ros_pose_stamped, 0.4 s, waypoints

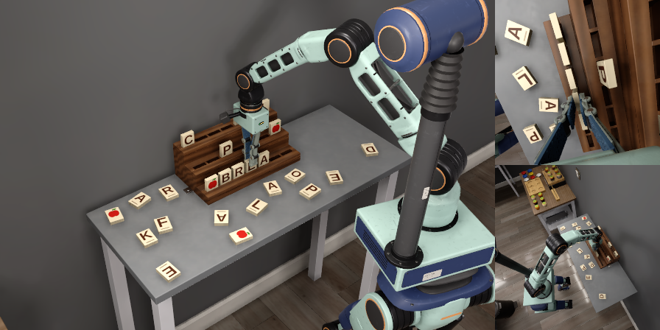R 493 305 74, -1 0 -100, 95 31 -1, 11. Base. Camera -923 831 1245, 74 -27 -62, -34 -94 0
pose: {position: {x: 0.4928, y: 0.3052, z: 0.0737}, orientation: {x: -0.589, y: -0.808, z: 0.002, w: 0.003}}
gripper: {position: 0.0113}
base: {forward: 0.0000, left: 0.0000, turn_left: 0.000}

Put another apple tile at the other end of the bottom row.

pose: {position: {x: 0.4928, y: 0.3052, z: 0.0728}, orientation: {x: -0.589, y: -0.808, z: 0.003, w: 0.003}}
gripper: {position: 0.0218}
